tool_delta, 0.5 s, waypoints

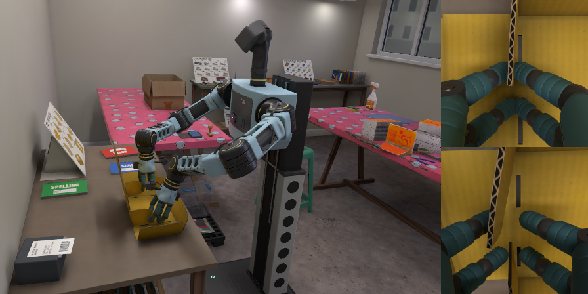R -269 687 1351, 1 100 0, 35 0 -94, 16, tips 19 -20 129, 19 12 127, -19 12 127, -19 -14 127. L -197 699 1132, -39 91 -15, -35 0 94, 0, tips 19 5 131, 19 -8 131, -19 -4 130, -19 6 130. Base. Camera 729, 2 34 94, 100 -6 0

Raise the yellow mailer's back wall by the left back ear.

R495499500500500500493t500506500i500498501m500498501r500503501 L499499503500499500500t500488494i500521489m500517490r500483491 B500500500
